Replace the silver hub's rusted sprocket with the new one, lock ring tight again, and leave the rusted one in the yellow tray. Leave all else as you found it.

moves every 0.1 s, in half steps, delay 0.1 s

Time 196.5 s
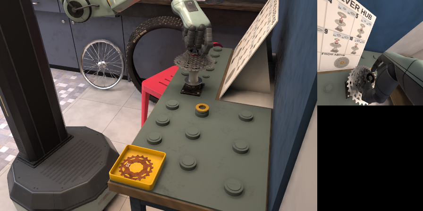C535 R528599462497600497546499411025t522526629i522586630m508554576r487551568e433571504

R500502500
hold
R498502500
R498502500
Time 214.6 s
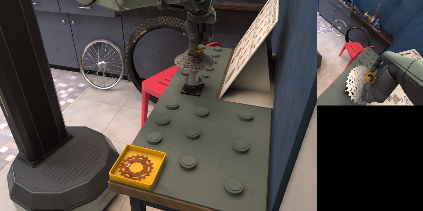C535 R528598462501600500522500597023t523527629i522586631m508553589r487548580e451549474

hold
R498498500500500500500t499501500i500499500
Rt500504500i501495500
Rt500505500i501495500
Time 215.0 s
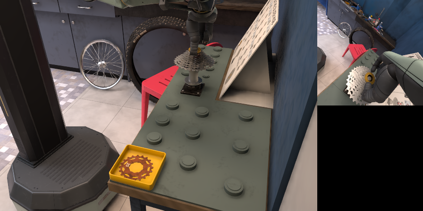C535 R528597462500600500519500598023t522527629i522585631m508553589r487548580e453546474

Ri501495500
Rt500502499i500498499
Rt500509496i501491495m500500497r500500497
Rt502517493i503483492m500500496r500500496
Rt502521491i504481490
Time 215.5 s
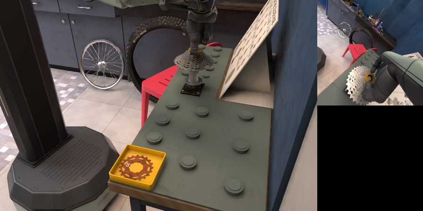C535 R528597462500600500519500598019t522529629i523581631m508553588r487548578e453546474

Ri504480490m500500496r500500496
R500500500500522500500t501521492i503480491m500500496
R500500500500552500500t501520492i503481491m500500496r500500497
R500500500502568500500m500500496r500501497
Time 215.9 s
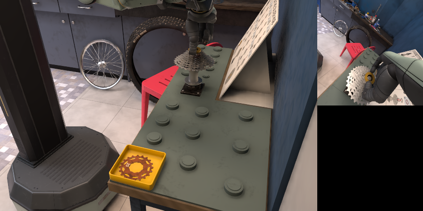C535 R528597462500600500531500595019t522529629i523581631m508553583r487548574e451548474

R500502498502574500500t502519493i504482492m500500496r500501497
R500502500500578500500t503518493i503483492r500501497
R500502500500580500500t503517493m500501497r500501497
R500502500500580498500i501484493
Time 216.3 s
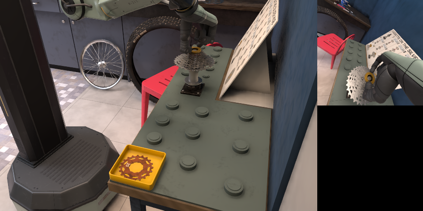C535 R528597462499600500578500563019t521529630i524581631m508553578r487550570e439562480

R500502500500580498500t503516494m500501498r500501498
R500502500500578500500i502485493r500502499
R500502500500574500500t502515494
R500502502498570500500
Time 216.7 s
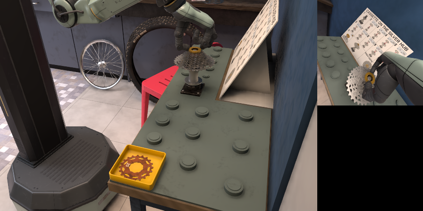C535 R528597462500600501600500500019t522529630i523581631m508554576r487552568e427572492

R500502502498570500500i502486494
R500502502500570500500
R500502502500570500500
R500502502498572500500
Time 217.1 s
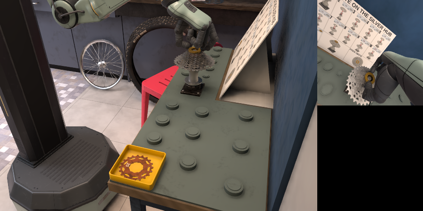C535 R528597462500600501589500455019t522529630i523581631m508554576r487552568e425574497

R500502502498572502500
R500502502500572502500
R500502502500574502500
R500502502500576502500
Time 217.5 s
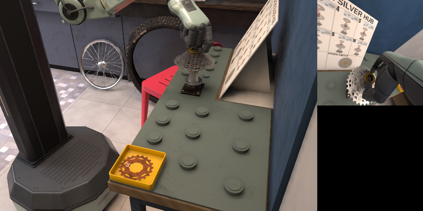C535 R528597462501600501551500414019t522529629i523582631m508554576r487552568e429573502

R500502502500580502500
R500502502500580504500
R502502502500580504500
R502502502500570502500
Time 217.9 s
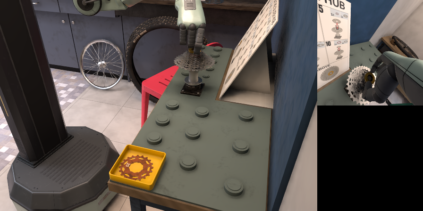C535 R528597462501600500493500400019t522529629i523582631m508554576r487552568e441566504

R500502502500540502500
hold
R500502502502502502500
hold
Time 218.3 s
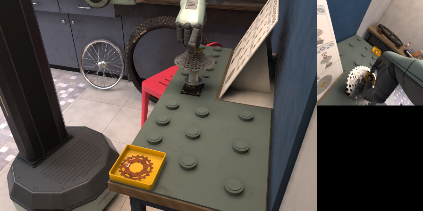C535 R528597462501600500468500405019t522529629i523582631m508554576r487552568e450559504

hold
Rt501509497i501491496
Rt500502499i500498499
Rt500499500i500501500
hold
Rt500498500i500501500
Rt500498500i500502500
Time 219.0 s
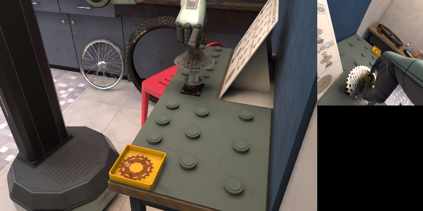C535 R528598462500600500468500405020t522529629i523582631m508554576r487552568e450559504

Rt500497500i500504500
Rt500498500
Rm500499503r500499502
Rm500499507r500497507
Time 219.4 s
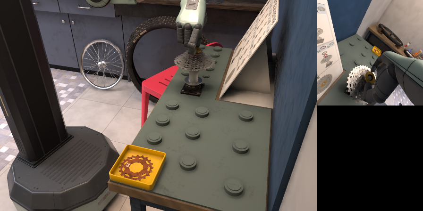C535 R528598462500600500468500405025t522526629i523586631m508554576r487552568e450559504

R500500500500490500500t500501500r500497508
R500500500500458500500m500500507r500498508
R500500500500430500500m500500507r500499505
R498498498500422498500t500500499r500500503
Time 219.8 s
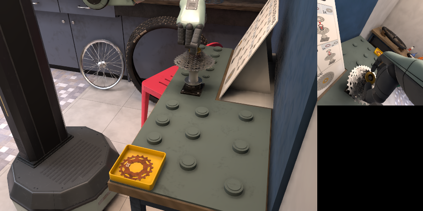C535 R528598462500600501482501402024t522526629i523587631m508553583r487549576e447562504

R498498498500420498500i499499499r500500502
R500500498498422498500m500500502
R500502498498424498500
R500502498500426498500
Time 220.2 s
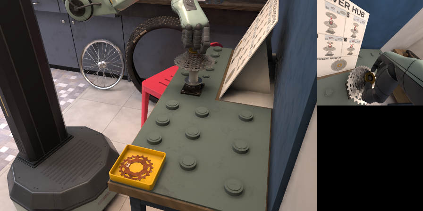C535 R528598462500600500542500409024t522526628i522586630m508553589r487548579e433571503

R500500500502428498500
R500498500502428498500
R500498498500428498500
R500502498500430498500
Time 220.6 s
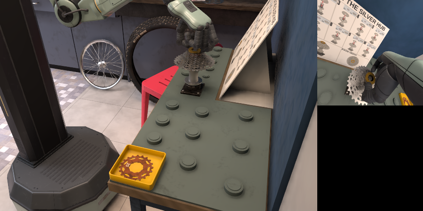C535 R528598462500600500584500446024t522526628i522586630m508553590r487548579e425574499

R500502498502430500500
R500500498502430500500
R500498498502430500500
R500500498502426500500
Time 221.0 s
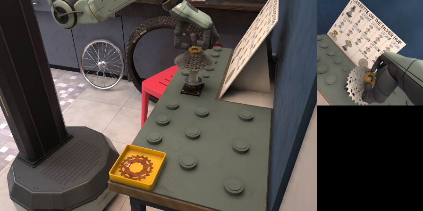C535 R528598462500600499600500497024t522526628i522586630m508553590r487548579e426573493

R500500498502424500500
R500500500502422500500
R500498500502420500500
R500498500502418500500
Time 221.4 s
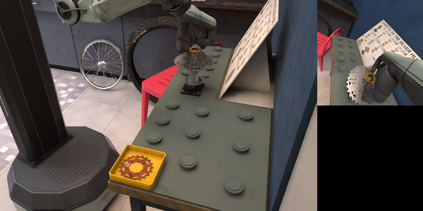C535 R528598462500600499585500553024t522526628i522586630m508553590r487548579e434566484

R500498500502422500500
R500498500502426502500
R500498500500430502500
R500496500500452500500
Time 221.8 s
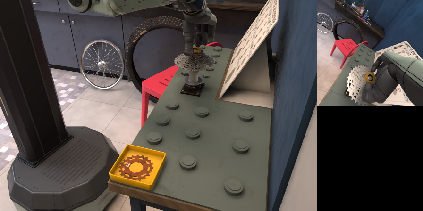C535 R528598462501600500539500592024t522526628i522586630m508553590r487548579e447553475

hold
R498498500500496502500
hold
R502500500
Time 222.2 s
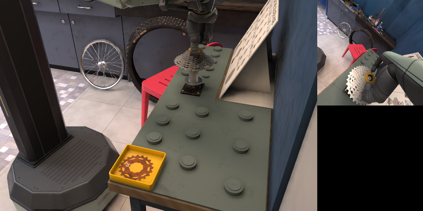C535 R528598462500600500518500598024t522526628i522586630m508553590r487548579e453546473

R502500500500502500500
hold
hold
Rt500504500i500496500
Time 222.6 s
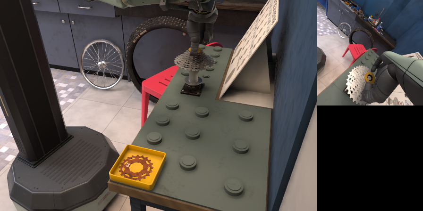C535 R528598462500600500519500598024t522526628i522586630m508553590r487548579e453546473

Rt500505500
Ri500496500
Rt500501500i500497500
Rt500502499i500497499m500500499
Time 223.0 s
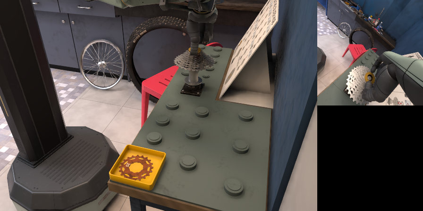C535 R528598462500600500519500598019t522529629i523582630m508553590r487548579e453546473

Rt501510497i502489496m500500496r500500497
Rt502518493i503482492r500500496
Rt502520492i504480490m500500496
R500502500500522500500t502522491i504479490m500500496r500500497
R500502500500552500500t502521492m500500496r500500497
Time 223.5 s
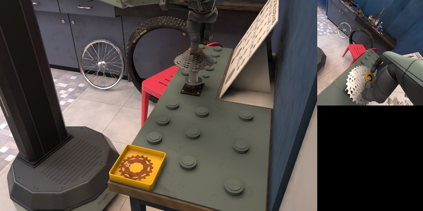C535 R528597462500600500521500598018t523530629i523582630m508553585r487548576e453546473

R498502500500566500500t501521492i504480491m500500496r500500497
R498502500500574500500t500520492i503481491m500500496r500501497
R498504500502580500500t501519492i503482491m500500496r500501497
R498504502502582498500t501518493i502482492m500500497r500501497
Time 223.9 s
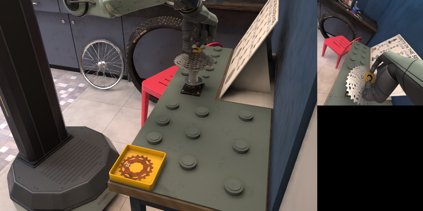C535 R528597462499600500567500574018t523530629i523582631m508553580r487549572e442558478

R498504500500580498500t501517493i503483492m500501497r500501497
R500504502500578500500
R500504502500578500500t501516494i503484493m500501498r500501498
R498504502500574500500r499502499
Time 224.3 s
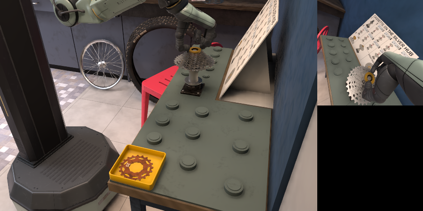C535 R528597462500600501598500522019t523530629i523582631m508554576r487550569e430569487

R500504502500572500500
R500504502498572500500
R500504502498572500500t501516494
R500504502500570500500
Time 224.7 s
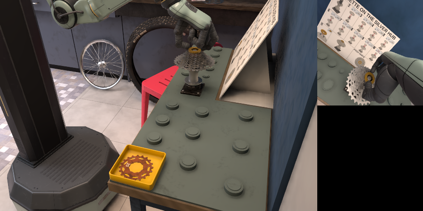C535 R528597462500600501594500467019t522530629i523582631m508554576r486552568e425574496

R500504502500570500500
R500504502498572502500
R500504504498574502500
R500504504500574500500
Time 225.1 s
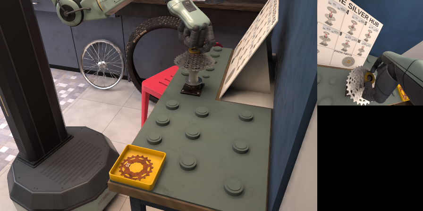C535 R528597462500600500563500422019t522530629i523582631m508554576r486552568e427574501

R502504502500578502500
R502504502500580502500
R502504504500580502500
R502504502500580502500
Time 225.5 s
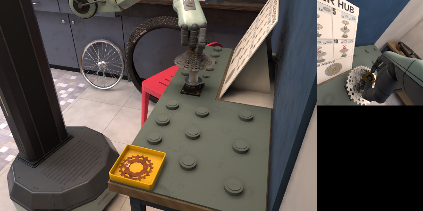C535 R528597462501600500508500400019t522530629i523582631m508554576r486552568e438568504

R502504502500570502500
R502504502500540502500
R502502502500512502500
hold
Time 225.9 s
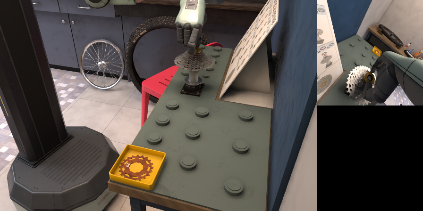C535 R527597462501600500468500405019t522530629i523582631m508554576r486552568e450560504

hold
Rt501510497i502490496
Rt500502499i500497499
Rt500499500i500501500
hold
Rt500498500i500501500
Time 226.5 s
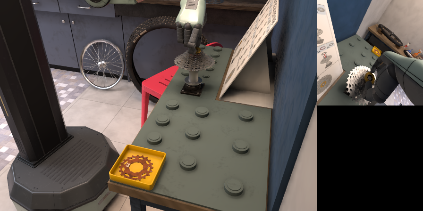C535 R528598462500600500468500405019t522530629i523582631m508554576r486552568e450559504

Rt500498500i500501500
Rt500497500i500503500
Ri499503500
Rm500499503r500499503
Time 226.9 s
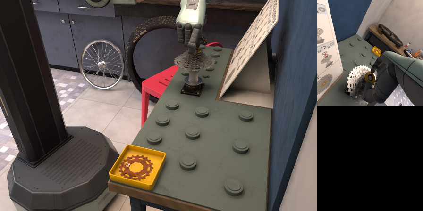C535 R528598462500600500468500405024t522526629i523585631m508554576r486552568e450559504

Rm500499507r500499506
R500500500500490500500r500499506
R500502500500458500500i500500499m500500507r501499506
R498502500500430500500t500501499m500500507r501498505
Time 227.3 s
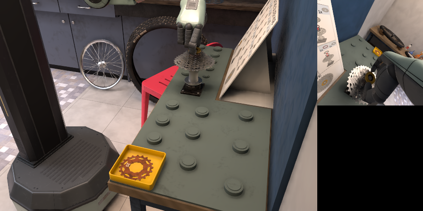C535 R528598462500600500476500403024t522526629i522586631m508553582r486551574e449560504

R496500498500422500500m500499506r501498505
R498498498500422498500
R500500498500422498500m500500502
R500502498500424498500
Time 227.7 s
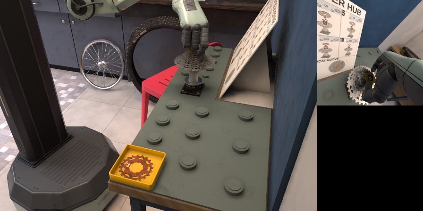C535 R528598462500600500535500406023t522527628i522586630m508552589r487549579e436569504

R500500498500426498500
R500500500500428498500
R500500500500428498500
R500500498502428498500
